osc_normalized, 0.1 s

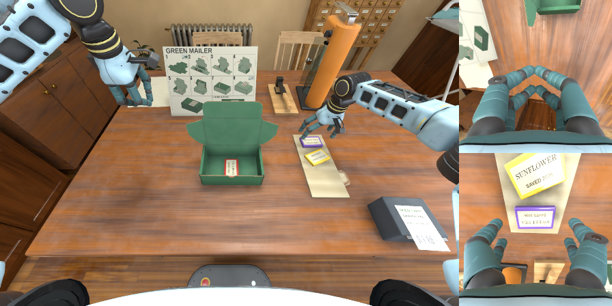R 611 -350 80, 14 0 -99, -4 100 0, 100, tips 19 -58 131, 19 59 131, -19 58 131, -19 -58 131. L 510 231 297, 21 0 -98, -98 3 -21, 0, tips 19 5 130, 19 -8 130, -19 -6 131, -19 7 131. Base. Head 0 52. Camera 130 0 559, 62 0 -79, 0 -100 0

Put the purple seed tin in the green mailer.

[0.009, -0.001, -0.076, 0.000, 0.000, 0.000, -0.80, 0.000, 0.000, 0.000, 0.000, 0.000, 0.000, 0.000, 0.000, 0.000, 0.000, 0.000, 0.000, 0.000, 0.000, 0.000, 0.000, 0.000, 0.000, 1.00, 0.000, 0.000, 0.000, 0.000, 0.000, 0.000, 0.000, 0.000, 0.000, 0.000, 0.000, 0.000, 0.000, 0.000, 0.000, 0.000, 0.000]
